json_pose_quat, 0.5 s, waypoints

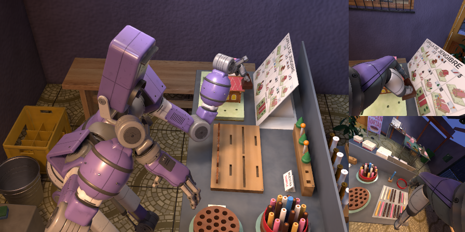R 418 -270 1284, 0 0 -100, 100 0 0, 96, tips 15 -12 123, 21 106 124, 4 106 125, -13 107 122. L 383 606 1039, 52 24 -82, 42 -91 0, 9, tips 15 -31 124, 15 -65 125, 7 -44 63, -10 -42 56. Base. Camera 715 -905 2171, -31 68 -66, 92 39 -3
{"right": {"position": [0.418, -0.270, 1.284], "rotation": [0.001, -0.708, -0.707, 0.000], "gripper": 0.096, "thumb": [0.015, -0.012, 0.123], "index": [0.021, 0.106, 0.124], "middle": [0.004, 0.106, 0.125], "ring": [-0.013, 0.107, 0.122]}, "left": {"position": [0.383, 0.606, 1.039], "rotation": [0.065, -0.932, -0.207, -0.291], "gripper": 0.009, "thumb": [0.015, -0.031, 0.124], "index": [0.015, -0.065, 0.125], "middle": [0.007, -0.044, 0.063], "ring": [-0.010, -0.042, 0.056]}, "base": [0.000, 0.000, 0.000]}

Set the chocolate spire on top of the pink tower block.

{"right": {"position": [0.417, -0.269, 1.284]}, "left": {"position": [0.281, 0.772, 1.050], "rotation": [0.046, -0.944, -0.141, -0.294], "gripper": 0.000, "thumb": [0.017, -0.047, 0.119], "index": [0.017, -0.048, 0.120], "middle": [0.006, -0.044, 0.063]}}
